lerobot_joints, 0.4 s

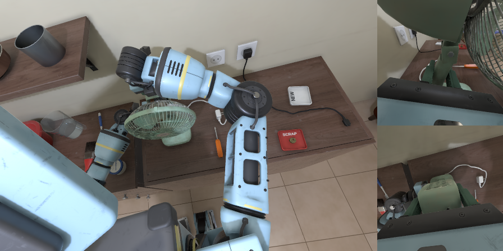R joints 113 30 -73 92 -105 100 64, 580 -158 272, 28 -4 -96, -11 -99 1, 76. L joints 72 -5 -43 52 -72 61 -96, 555 -172 143, -10 -99 -13, -96 13 -25, 26. Torso joints 441. Base. Camera 168 -262 786, 42 5 -91, -26 -95 -18
{"right_j1.pos": 112.5, "right_j2.pos": 30.2, "right_j3.pos": -73.3, "right_j4.pos": 91.5, "right_j5.pos": -105.1, "right_j6.pos": 100.2, "right_j7.pos": 64.0, "right_grip.pos": 69, "left_j1.pos": 72.0, "left_j2.pos": -5.0, "left_j3.pos": -42.9, "left_j4.pos": 51.6, "left_j5.pos": -72.5, "left_j6.pos": 60.7, "left_j7.pos": -96.3, "left_grip.pos": 24, "t1.pos": 440.9, "forward.pos": 0.0, "left.pos": 0.0, "turn_left.pos": 0.0}

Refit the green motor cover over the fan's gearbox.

{"right_j1.pos": 112.7, "right_j2.pos": 29.7, "right_j3.pos": -73.3, "right_j4.pos": 90.2, "right_j5.pos": -104.5, "right_j6.pos": 100.5, "right_j7.pos": 63.2, "right_grip.pos": 61, "left_j1.pos": 72.2, "left_j2.pos": -5.0, "left_j3.pos": -43.0, "left_j4.pos": 51.5, "left_j5.pos": -72.4, "left_j6.pos": 60.8, "left_j7.pos": -94.7, "left_grip.pos": 16, "t1.pos": 440.9, "forward.pos": 0.1, "left.pos": 0.1, "turn_left.pos": 0.0}
